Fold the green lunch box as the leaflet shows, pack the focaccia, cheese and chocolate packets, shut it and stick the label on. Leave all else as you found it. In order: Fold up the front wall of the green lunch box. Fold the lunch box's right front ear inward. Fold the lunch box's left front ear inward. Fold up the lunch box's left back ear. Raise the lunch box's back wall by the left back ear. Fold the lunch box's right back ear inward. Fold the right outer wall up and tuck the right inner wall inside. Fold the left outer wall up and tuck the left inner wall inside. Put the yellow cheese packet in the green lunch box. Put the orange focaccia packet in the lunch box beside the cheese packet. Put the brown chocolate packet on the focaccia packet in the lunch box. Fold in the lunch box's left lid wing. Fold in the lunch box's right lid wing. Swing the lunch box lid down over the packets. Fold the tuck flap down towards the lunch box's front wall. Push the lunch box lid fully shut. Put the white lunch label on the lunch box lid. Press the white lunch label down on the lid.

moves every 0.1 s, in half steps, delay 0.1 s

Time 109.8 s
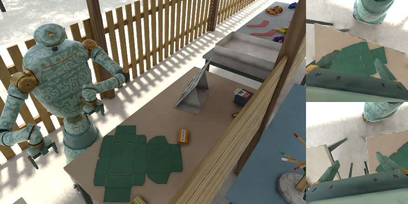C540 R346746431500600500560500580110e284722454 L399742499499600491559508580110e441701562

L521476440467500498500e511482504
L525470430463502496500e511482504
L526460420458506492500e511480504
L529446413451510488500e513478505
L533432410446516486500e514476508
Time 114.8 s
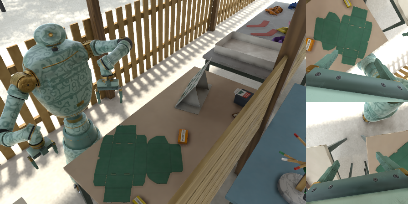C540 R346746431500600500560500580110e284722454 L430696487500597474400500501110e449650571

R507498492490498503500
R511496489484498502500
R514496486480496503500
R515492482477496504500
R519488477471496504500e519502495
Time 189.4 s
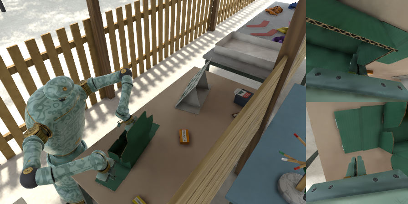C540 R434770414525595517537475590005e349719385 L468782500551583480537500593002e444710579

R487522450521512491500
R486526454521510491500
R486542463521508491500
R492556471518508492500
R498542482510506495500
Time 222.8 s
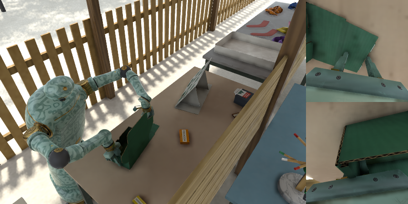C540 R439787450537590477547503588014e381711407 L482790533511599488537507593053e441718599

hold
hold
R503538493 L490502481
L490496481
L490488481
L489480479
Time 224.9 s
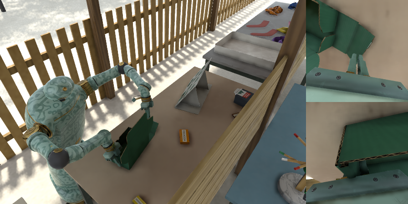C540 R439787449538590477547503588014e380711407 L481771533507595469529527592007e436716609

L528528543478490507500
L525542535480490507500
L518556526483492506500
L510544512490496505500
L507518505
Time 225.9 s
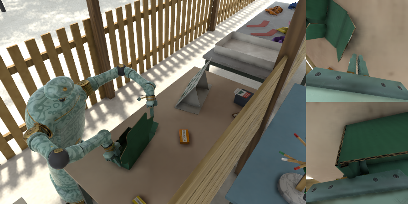C540 R439787449538590477547503588014e380711407 L487782544505587451518548586007e431726619

hold
L503504497
L504504495
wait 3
L491524484497498501500
L482540468495498502500
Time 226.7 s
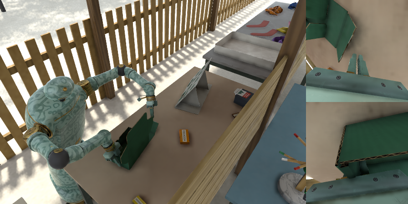C540 R439787449538590477546503588014e380711407 L487783543505587451518548586007e431726619

L475534454492500503500
L474512449492504503500
L477492455497506503500
L480482458499510502500
L479474455502512501500
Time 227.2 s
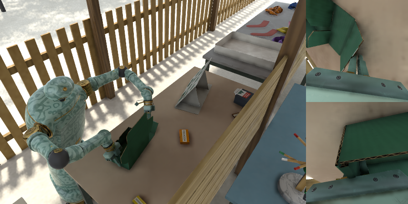C540 R439787449538590477546503588014e380711407 L481786534503584446518552583007e433728617

L480458458503512499500e510470480
L479456455503512499500
L479462455503512499500
L479468455504514500500
L477474459504512500526
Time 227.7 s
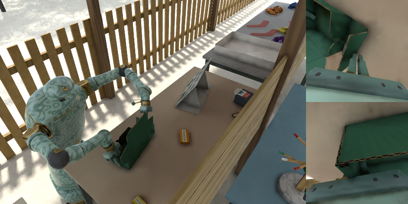C540 R439787449538590477546503589014e380711407 L475777523498585448527550582006e436722611

L484484468504508500500
L491496479504504500540
L493502480504500500522
L490504475504502500515
L487504467505508498500
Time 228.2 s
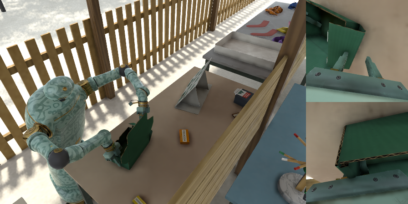C540 R439787449538590477546503589014e380711407 L470772515496588452533546582063e439718605

L485504462505514498496
L482504459505516498500
L481504461507516498488
L482502463507512498500
L485500466508506497492
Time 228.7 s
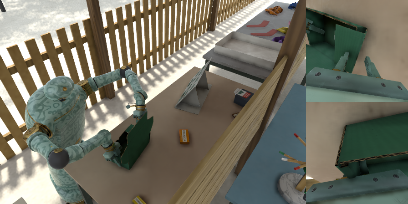C540 R439787449538590477546503589014e380711407 L466771506493590456542543580048e441717597

L487500473508502495500
L491500479510502495500
L496504488
L502510494506500496497
L507518498509496486500
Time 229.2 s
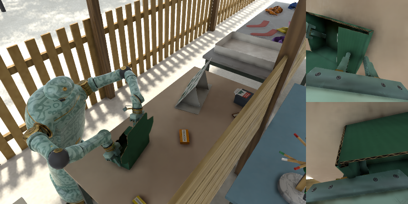C540 R439787449538590477546503589014e380711407 L462770500495592462546536581040e443713590

L510524497513494473495
L512528496515494467500e497470475
L516530498514494465494
L520532499512496464500
L520536499507498464490
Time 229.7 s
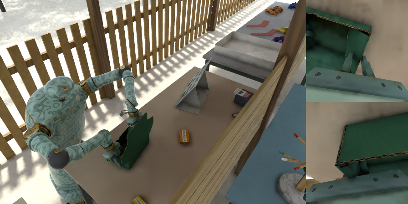C540 R439787449538590477546503589014e380711407 L463775500517594472549516586027e442708585

L518538505506498468493
L517544506502498473495
L517540513502498484495
L515534517
L512522513
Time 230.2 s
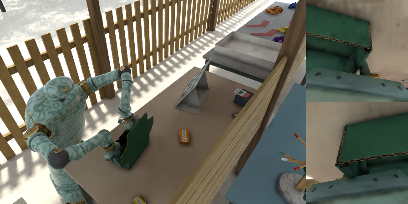C540 R439787449537590477547503588014e381711407 L466782501542587475550501587016e442707582

hold
hold
hold
hold
L508518507504498500500
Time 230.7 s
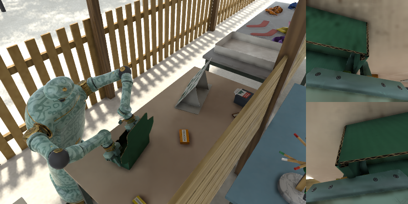C540 R439787449537590477547504588014e381711407 L467784502543587476550500587017e443708582

L508522507507500498500
L508520507507500498497
L510514508504498500500
L510512508
hold
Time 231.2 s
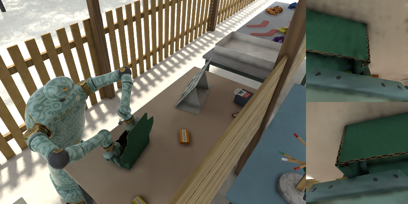C540 R439787449538590477547503588014e381711407 L467786502543587477550497586015e443708580

hold
hold
hold
hold
hold
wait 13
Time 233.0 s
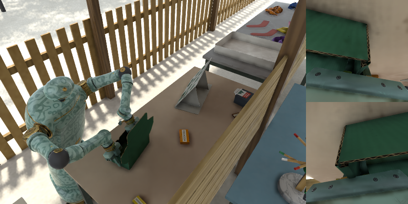C540 R439787449537590477547503588014e381711407 L467786502543587477550498586015e443708580

hold
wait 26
L510512508
L510520508
L510530508504498500500
L509540510
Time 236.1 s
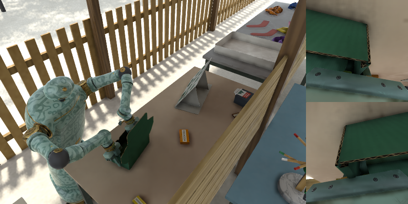C540 R439787449538590477547503588014e381711407 L467786501544587477550498586015e443708580

L509544510507498498500
L511542511505498498497
L511540511505496498496
L512538509503496497500
L514538509
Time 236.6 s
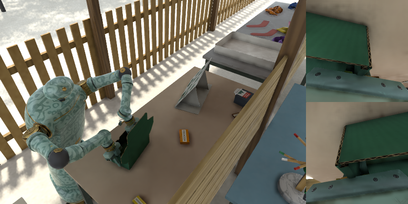C540 R439787449537590477547504588014e381711407 L466787501542588478551497586013e443709580

hold
hold
hold
hold
hold
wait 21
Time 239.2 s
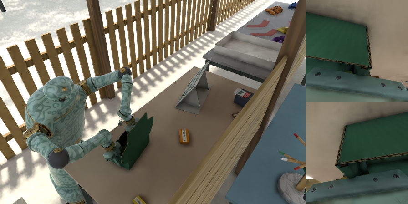C540 R439787449538590476547504588014e381711407 L466787501542588478551497586012e443709579

hold
R505524493493504491500
R506510496495504490500
R506496496496504488500
R507486498497504490512
R506486500498504493500
hold
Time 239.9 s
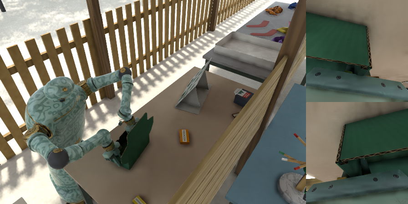C540 R439785449540588476549502587026e380710407 L466787501542588478551497586012e443709580

hold
hold
hold
hold
hold
R507508498
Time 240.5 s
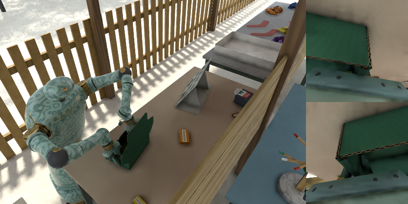C540 R439784449542587475550501587026e380710407 L466787501542588478551497586012e443709580

R509508499
hold
R504506500
hold
hold
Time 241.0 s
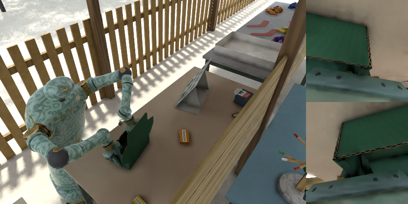C540 R440785449542587475550501587026e380710407 L466787501542588478551497586012e443709580

hold
hold
hold
hold
hold
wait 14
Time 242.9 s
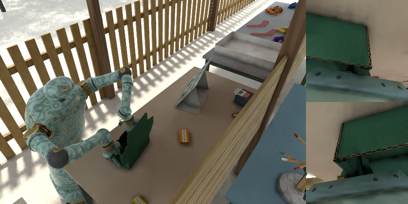C540 R440785449542587475550501587026e380710407 L466787502542588478551497586012e443709580

hold
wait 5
R504504500500500500497 L514536509502496494500
R504510501500500500496 L514532509
R504518501 L512526507
R504522501499500502497 L512520507500496496500
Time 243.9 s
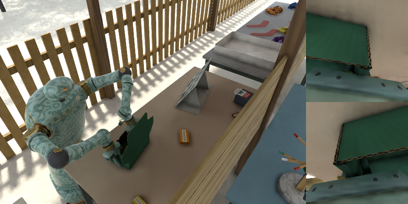C540 R440786449542587475550501587022e380711407 L466787502541589479551497586012e443708580

R503528499 L511514504
R503536499
R503542497
R503542497 L511514504
hold
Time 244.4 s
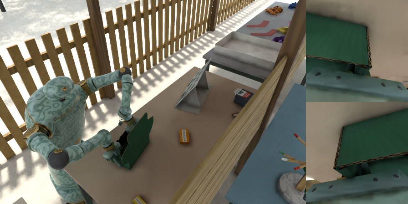C540 R440787450540589477550500587019e380712407 L466787502541588478551497586012e443709580

hold
R507538494
hold
hold
hold
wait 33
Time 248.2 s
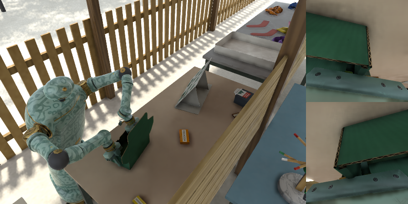C540 R440787450539590478549500587019e380712407 L466787502541588478550497586012e443709580

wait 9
R507536494 L509514504
R506520496 L506508500
R503506497492502493511 L503502499500498496518
R504504500 L503502499
hold
R502508501
R499502502 L499498502
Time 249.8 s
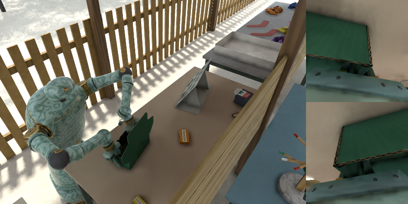C540 R440786450540589477549500587030e380711407 L466787502542588479550497587030e443708580

R489470506 L488466508498498499500
R477434515 L477428515496498500500
R470408516500500496500 L469406520
R470412510501500498540 L468410526497500501500
R479434481502504501540 L476428546
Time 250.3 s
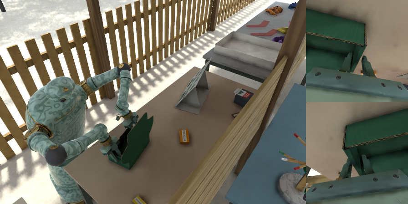C540 R435772452542587476549500587036e375701407 L462772505543587477549499587030e438699588

R488456448502508501526 L483444573499500502500
R496476417502510501500 L488458592499500502500
R501488397501510503500 L491468595e462524605
R504496390501510503500 L495484564e475524570
R504496388499510502500 L499496525e493514525
